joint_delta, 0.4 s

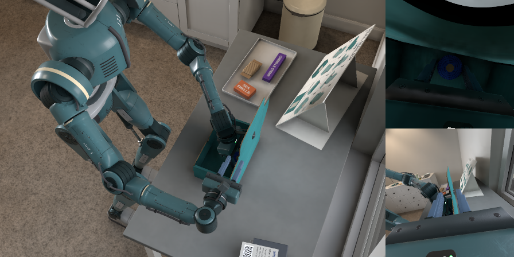R joints 50 26 -15 47 116 -92 96, 593 -200 1038, 9 100 -4, 100 -9 -2, 30. L joints 55 -4 -70 55 36 -74 50, 563 -48 803, 31 -4 -95, -10 -100 1, 62. Torso joints 429. Base. Camera 793 -904 2322, -24 51 -83, 94 35 -5

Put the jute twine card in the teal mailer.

R500500500500500500500500 L506507506521503482503507
